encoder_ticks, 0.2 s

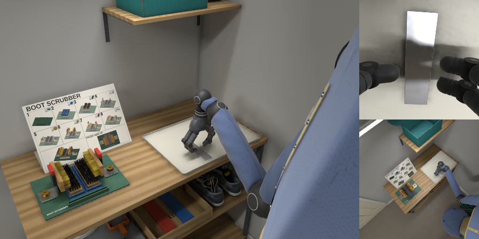R joints 16 -2 37 98 -26 -112 -81, 669 -507 29, 1 2 -100, 34 94 2, 48, tips 0 -36 159, 15 35 160, -15 35 160. Torso joints 927. Base. Camera 83 538 901, 48 -71 -52, -83 -56 1
2229,2027,2465,3167,1747,771,1128,48,0,-36,159,15,35,160,-15,35,160,927,0,0,2048

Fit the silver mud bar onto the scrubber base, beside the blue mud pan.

2223,2031,2462,3153,1746,789,1133,48,0,-36,159,15,35,160,-15,35,160,927,0,0,2048
